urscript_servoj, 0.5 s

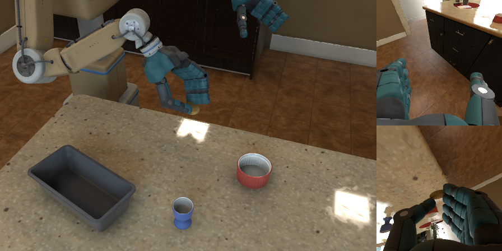R joints 3 31 123 23 -84 -42, 523 -345 97, 62 -2 -79, 41 86 30, 17, tips 0 -23 179, 43 20 183, 14 20 183, -14 20 183, -43 20 183. L joints 12 30 94 63 -56 50, 627 262 81, 66 -51 -55, -62 -78 -2, 156, tips 0 97 180, 43 -93 183, 14 -93 183, -14 -93 183, -43 -93 183. Torso joints 638. Camera 772 -1182 741, -22 73 -64, 95 31 2
servoj([0.0539, 0.5333, 2.1410, 0.4024, -1.4680, -0.7357]) # right
rq_move(228) # right
set_thumb([0.000, -0.023, 0.179]) # right
set_index([0.043, 0.020, 0.183]) # right
set_middle([0.014, 0.020, 0.183]) # right
set_ring([-0.014, 0.020, 0.183]) # right
set_little([-0.043, 0.020, 0.183]) # right
servoj([0.2035, 0.5185, 1.6411, 1.0965, -0.9857, 0.8783]) # left
rq_move(0) # left
set_thumb([0.000, 0.097, 0.180]) # left
set_index([0.043, -0.093, 0.183]) # left
set_middle([0.014, -0.093, 0.183]) # left
set_ring([-0.014, -0.093, 0.183]) # left
set_little([-0.043, -0.093, 0.183]) # left
set_torso([0.638])

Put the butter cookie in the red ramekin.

servoj([0.3066, 0.5920, 1.8639, 0.3688, -1.4947, -0.6192]) # right
rq_move(252) # right
set_thumb([0.000, -0.019, 0.178]) # right
set_index([0.043, 0.018, 0.182]) # right
set_middle([0.014, 0.018, 0.182]) # right
set_ring([-0.014, 0.018, 0.182]) # right
set_little([-0.043, 0.018, 0.182]) # right
servoj([0.2022, 0.5192, 1.6432, 1.0970, -0.9855, 0.8790]) # left
